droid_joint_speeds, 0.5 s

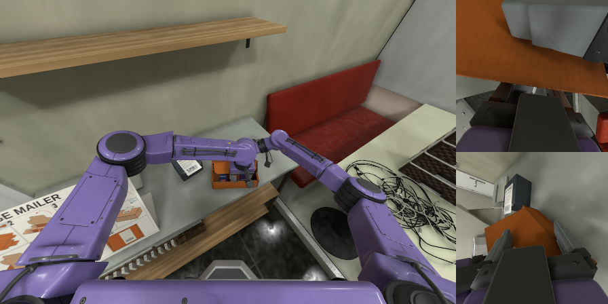R joints 64 30 104 62 -31 -70 -12, 600 -39 100, -2 86 -51, 62 -39 -68, 88. L joints 95 6 70 85 -66 -83 106, 485 -53 91, 11 0 -99, 5 -100 0, 66. Torso joints 831. Base. Camera 127 0 683, 65 0 -76, 0 -100 0

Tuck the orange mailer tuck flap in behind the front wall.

[-0.02, 0.00, 0.00, 0.00, 0.01, 0.01, -0.03, 0.06, 0.07, 0.02, 0.03, 0.00, 0.14, -0.06, -0.03, 0.30, 0.000, 0.000, 0.000, 0.000]
